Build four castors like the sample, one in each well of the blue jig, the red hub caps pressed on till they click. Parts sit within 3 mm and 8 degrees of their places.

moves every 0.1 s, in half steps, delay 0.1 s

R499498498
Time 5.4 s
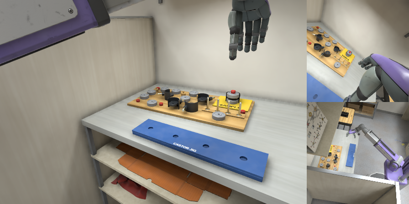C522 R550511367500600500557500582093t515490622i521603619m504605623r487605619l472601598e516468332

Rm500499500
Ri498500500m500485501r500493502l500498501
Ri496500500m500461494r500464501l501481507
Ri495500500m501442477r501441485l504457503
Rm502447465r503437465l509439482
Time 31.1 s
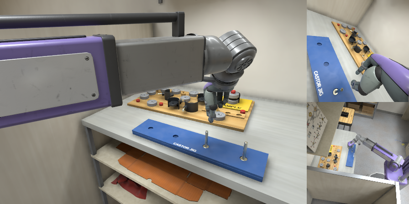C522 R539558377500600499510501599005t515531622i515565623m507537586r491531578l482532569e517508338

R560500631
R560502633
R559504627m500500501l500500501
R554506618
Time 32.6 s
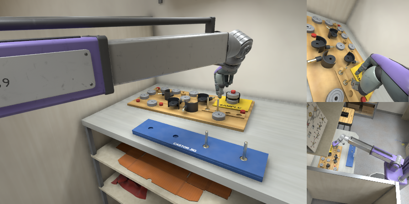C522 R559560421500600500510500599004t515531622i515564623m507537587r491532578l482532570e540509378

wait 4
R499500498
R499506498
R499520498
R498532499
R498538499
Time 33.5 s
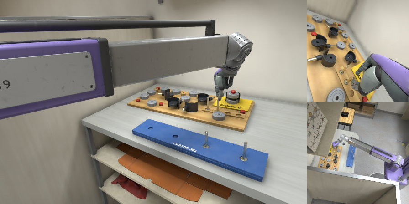C522 R559564421500600500510500599004t515531622i515564623m507537587r491532578l482532570e540513378

R499536498t500502500i500498500
R499526496t500506500i501495499
R498514494
R498504494t500505500
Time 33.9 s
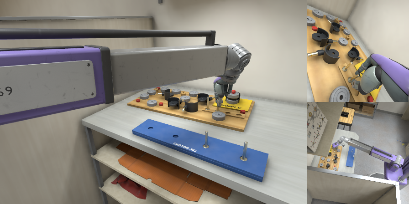C522 R559570420500600500510500599000t515535622i516560622m507537587r491532578l482532570e540518378

Rt500505500i500503501
Rt500504500i499504501
Rt500505500
Rt500505500i500499500
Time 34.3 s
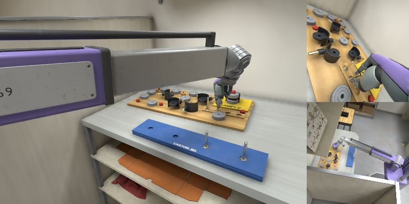C522 R559571420500600500510500599000t515539623i516563622m507537587r491532578l482532570e540519378

Ri501496499
Ri501495499
hold
Rt500505497i500501500m500499499
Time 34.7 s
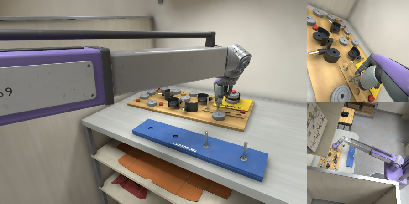C522 R559571420500600500510500599000t515539624i516560622m506537588r491532578l482532570e540518378

Rt500510495i500497499m500498496r500499496l501500498
Rl501499496
Rt500508497i500495499m500498496r500499496l502499496
Rm500498496r500499496l501499496
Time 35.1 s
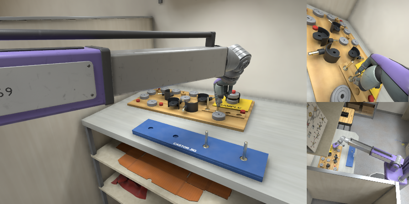C522 R559571420500600500510500599000t516542622i516561622m506537585r492531575l483531566e540518378

Rt500506498m500498496r500499496l501499496
Ri501495499m500498496r500499496l501499496
R499490498m500498496r500499496l501500496
R499480498m500498496r500499496
R499472498
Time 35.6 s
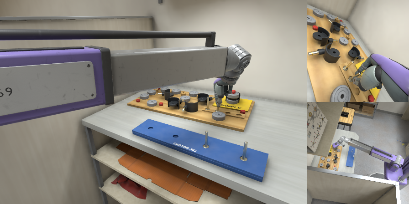C522 R559570420500600500510500599000t516541622i516561622m506536582r492529571l484530561e540517378

R498470499m500499496r500499496l500500498
R489474490500498500500
R476484480500496500500m501499496r500500496
R454492459500490500500m501499496
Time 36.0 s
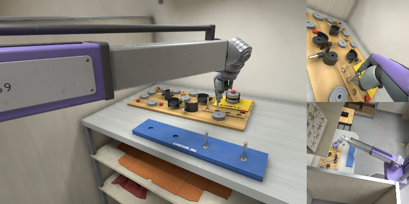C522 R558565419500600500510500600000t516542622i516561622m506535579r492528567l483530559e538513376

R430498438500484500500
R410498420500480500500m500499496r500501498
R403498414500480500500
R400498413501478502500
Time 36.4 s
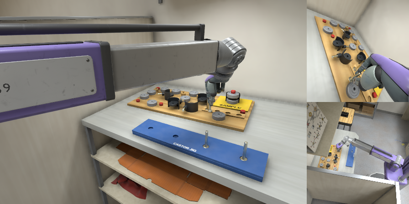C522 R544565406501600500499500600000t516542622i516561622m507534575r492529566l483531558e524513362

R400500411501478502500m500499497r500500498
R403500414498478501500
R408500421498480501500
R425500435499484502500
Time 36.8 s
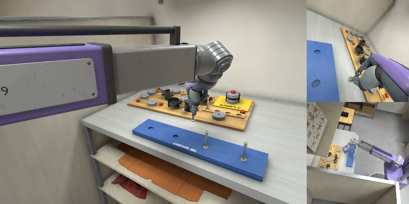C522 R524565389501600500484500599000t515542622i516561622m507533573r492529566l483530558e508513347

R443502449499488502500
R462502467499492502500
R479500483498494501500
R492498492
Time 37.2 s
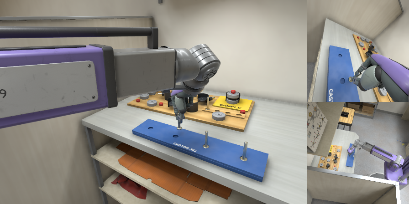C522 R514565380500600500477500597000t515542622i516561622m507533572r492529565l483530558e502513341

hold
R499498498501500502500
hold
hold
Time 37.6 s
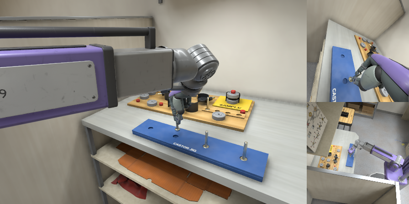C522 R513565380500600500476500597000t515542622i516561622m507533572r492529565l483530558e502513341

hold
hold
R500500500
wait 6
R495502491509500495500
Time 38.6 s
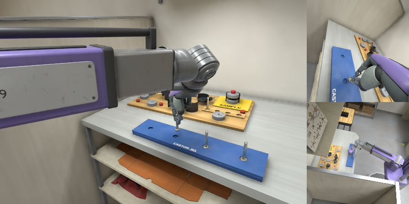C522 R513565380500600500476500597000t515542622i516561622m507533572r492529565l483530558e502513341

R491508484521500492500
R488512478529500492500
R490512478531500492500
R491512482527500493500
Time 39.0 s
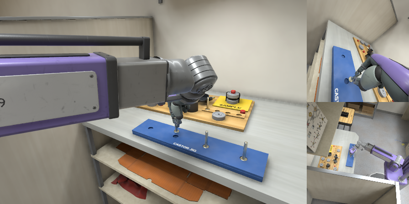C522 R511567377504599514475487596000t515542622i516561622m507533572r492529565l483530558e498517334

R494512485521500494500
R495510491
R498508492504500499500
R498508492
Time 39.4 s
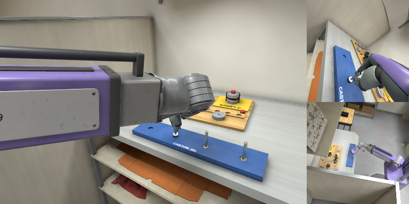C522 R510570375508596527475476594000t515542622i516561622m507533572r492529565l483530558e495523326

R497506490
hold
R498500499
hold
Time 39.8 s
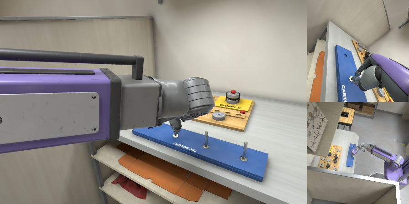C522 R510571374508596527475476594000t515542622i516561622m507533572r492529565l483530558e494524325

hold
hold
R501498504490500503500
R503498510479500506500
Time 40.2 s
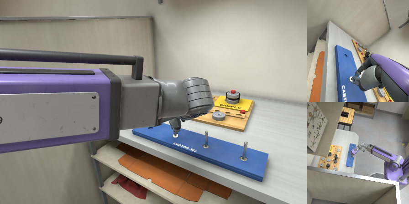C522 R510571374507597525475478594000t515542622i516561622m507533572r492529565l483530558e495524326

R506498515469500508500
R507498517467500509500t501504499
R504498514473500507500t500501500i500499500r500500499
R503500510481500505500t500499500i500501500r500500501l501500500
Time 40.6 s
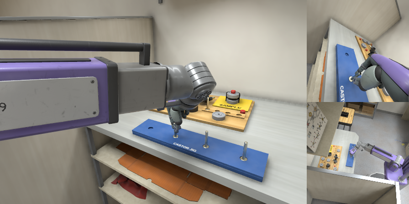C522 R511571377501600504476496597000t515541622i516561622m507533572r492529565l483530558e499519336

R501500504r499500500l500500499
Ri500501500r500500499l499500500
Rt500499500i500501500r500500499l500500501
Rt500497499i500503500l500500501
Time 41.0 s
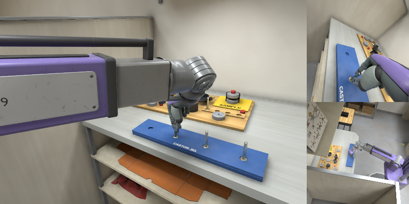C522 R511571377500600500476500597000t515540622i516562622m507533572r492529565l482530558e500518339

Rt500497500i500503500
Ri500502500
Rt500495500i499505501m500501506r499501505l500500505
R500488500t500494500i499503501m499503515r499502512l500502513
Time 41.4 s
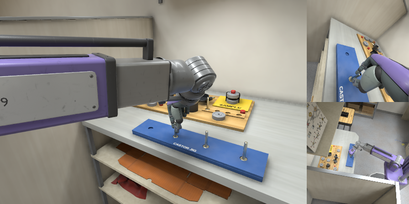C522 R511571377500600500476500597000t515537622i516566622m507533573r492529566l482530559e500518339

R500472500i499501500
R503452503i500496499
R509440512500502500500i500496500l500501502
R528446534500504500500t500499500i500498500l500501501
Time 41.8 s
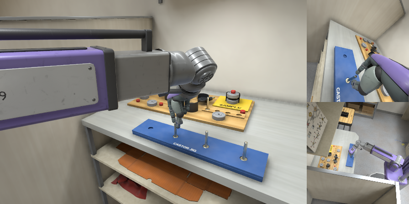C522 R512563378500600500476500597004t515532622i516565622m506536587r492531578l482532570e500511340

R550466563500506500500
R571484589500510500500
R583496602500512500500
R589500609500512500500
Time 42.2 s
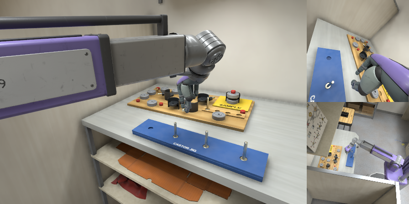C522 R522558392500600500481501598004t515531622i515564623m506536587r492531578l482532570e508508349

R592504610502512499500
R587504607502510499500
R583504600502510499500
R568504583501510498500
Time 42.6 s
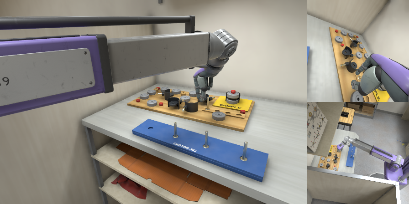C522 R542559416499600499489501599004t515531622i515564623m506536587r491531578l482532570e529508374

R552504563501508498500
R534504541
R518502522
R506500507502502499500
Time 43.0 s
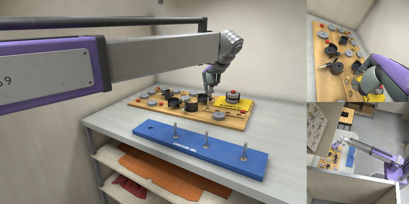C522 R550560426500600499492501600004t515531622i515564623m506536587r491531578l482532570e536509383

hold
hold
hold
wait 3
R499502498
